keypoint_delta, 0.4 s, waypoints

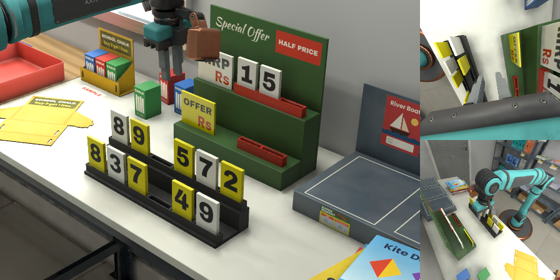R -76 607 1432, 4 100 4, 68 -5 73, 26. Camera 844, 1 48 88, 100 -1 0

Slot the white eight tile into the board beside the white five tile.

R395545495492498492492502492
